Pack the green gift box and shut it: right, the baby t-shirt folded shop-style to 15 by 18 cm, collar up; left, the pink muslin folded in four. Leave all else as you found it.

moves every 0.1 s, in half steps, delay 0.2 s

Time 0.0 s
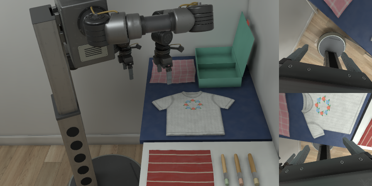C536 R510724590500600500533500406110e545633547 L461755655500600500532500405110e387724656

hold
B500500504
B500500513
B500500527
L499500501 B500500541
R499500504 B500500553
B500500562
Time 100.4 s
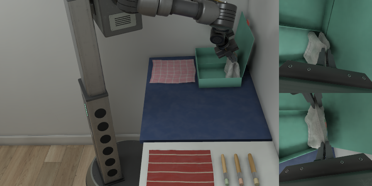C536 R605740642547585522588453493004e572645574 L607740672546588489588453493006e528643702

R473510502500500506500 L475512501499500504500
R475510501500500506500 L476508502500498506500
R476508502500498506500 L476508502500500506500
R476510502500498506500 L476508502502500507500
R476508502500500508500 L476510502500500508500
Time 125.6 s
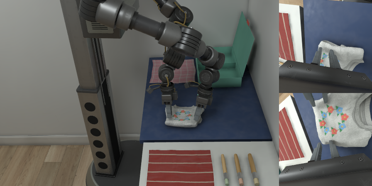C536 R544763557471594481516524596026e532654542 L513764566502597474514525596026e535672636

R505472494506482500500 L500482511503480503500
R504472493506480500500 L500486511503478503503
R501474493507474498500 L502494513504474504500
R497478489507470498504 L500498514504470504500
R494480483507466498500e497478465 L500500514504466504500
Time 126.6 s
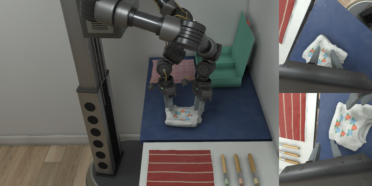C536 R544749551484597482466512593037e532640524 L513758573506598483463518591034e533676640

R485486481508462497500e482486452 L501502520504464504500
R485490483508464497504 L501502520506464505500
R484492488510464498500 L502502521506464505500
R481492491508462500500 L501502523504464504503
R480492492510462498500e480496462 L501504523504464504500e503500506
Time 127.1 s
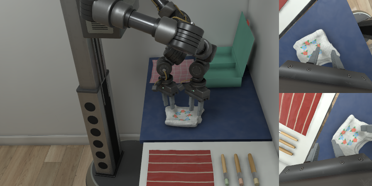C536 R540746545492599485437506578042e528636513 L513758577506599489435512575038e531679641

R479494494510462498500e473504458 L501504523506464505500e511492500
R477494492510462498500e473504458 L502504524506464505500e514488500
R477494495510462498503 L499504524504464507503e511490502
R476496497510464498500 L499504524503466506500e513490504
R473496499510464498504 L501504525504466504500e513490504
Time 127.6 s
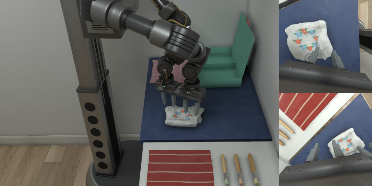C536 R535744543497600492414502552042e522635504 L514759583504600495414506550044e533678642

R475496501507466498500 L499504524504468504500e513490504
R477498501507472498500e478506474 L501504520504472504500e514488502
R483500501506480500500e478514477 L499506516504480504500e510490501
R489500500503488500500e481514482 L500504508503488503500e508492500
R496500502501494499500
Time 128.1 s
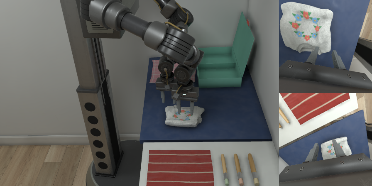C536 R529743543500600498404500527046e518635498 L514760589501600499404502526044e536676643

R499500501
hold
hold
L499500501
L500502503
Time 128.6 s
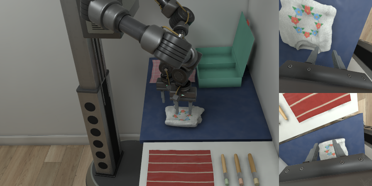C536 R528743543501600500402501521046e515637496 L514761590500600500402500521044e537675643

L502508504
L503518506
L503528508
L505534510
L506536511
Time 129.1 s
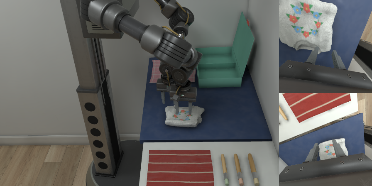C536 R528743543501600500402501521046e515637496 L514763590500600500402500521044e536676643

L506532508499498501500
L503524506
L502514504
hold
hold
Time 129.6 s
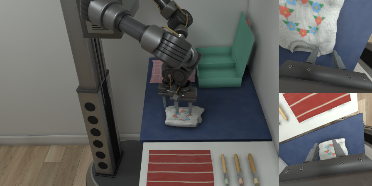C536 R528743543501600500402501521046e515637496 L515771592499600500402499521044e535679646

hold
L500502500
L500504500
L500504500
L500504500
L500506500
hold
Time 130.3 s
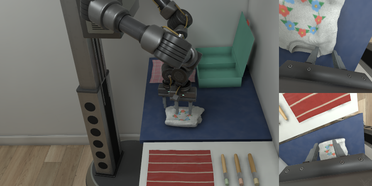C536 R528743543501600500402501521046e516637496 L515772593499600500402500520044e534679646

L500504500
L500506500
L499506501
L499506499
L500504500499500499494
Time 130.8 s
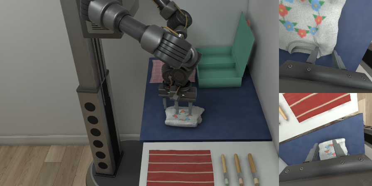C536 R528743543501600500402501521046e516637496 L516773593499600500402499521044e534680646

L500504500
L500504500
L500506500
L500506500500500500497
hold
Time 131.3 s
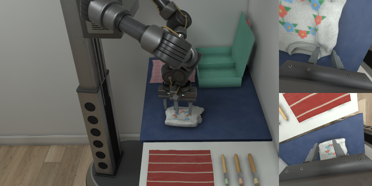C536 R528743543501600500402501521046e515637496 L515775592500600499402500521038e533680646

hold
hold
L499504501501500501495
hold
hold
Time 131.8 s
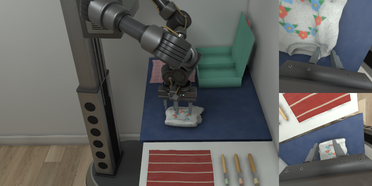C536 R528743543501600500402501521046e516637496 L515775592500600499402500521031e533680646

hold
L501504501500500500496
hold
hold
hold
L499504501500500500496
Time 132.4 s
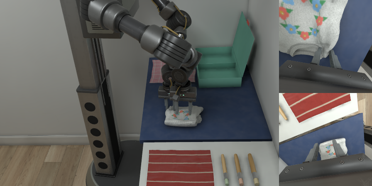C536 R528743543501600500402501521046e516637496 L515775592500600499402500521027e533680646

hold
hold
hold
L501504501500500500496
hold
hold
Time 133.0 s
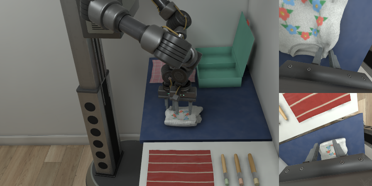C536 R528743543501600500402501521046e516637496 L515775592500600499402500521019e533680647

hold
L501506501503500500495
hold
L499504501
L499504501500500500500
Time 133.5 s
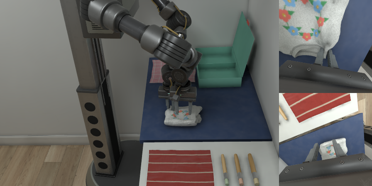C536 R528743543501600500402501521046e515637496 L515775592500600500402500521015e533680646

L499504501500500500496
hold
hold
hold
L501504501500500500497
hold
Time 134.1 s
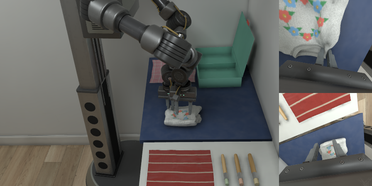C536 R528743543501600500402501521046e516637496 L515775592500600500402500521011e533680646

hold
hold
L500506500500500500497
hold
hold
L501504501
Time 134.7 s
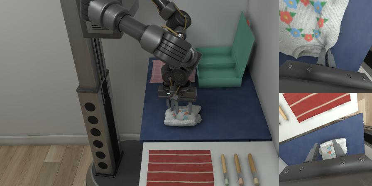C536 R528743543501600500402501521046e515637496 L515775592500600499402500521006e533680646

hold
L500504500501500501490
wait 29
L500498506
L500490511
L502474518
